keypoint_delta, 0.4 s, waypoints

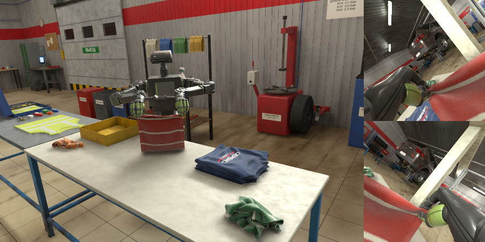R -289 434 1603, -2 77 -64, -1 -64 -77, 0, tips 17 38 125, 21 53 126, 9 52 127, -13 47 121, -27 49 109. L -38 438 1600, 5 77 -63, -6 64 77, 0, tips 16 -38 124, 20 -54 126, 7 -53 127, -13 -47 122, -28 -49 109. Base. Camera 729, -2 29 96, 100 6 0

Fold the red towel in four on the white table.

R501530464500501502500501501t504537480i498478489m496486492r500500500l500501500 L501532464501498498500504504t504465481i499522490m498514493r500499500l500500500 B500500500
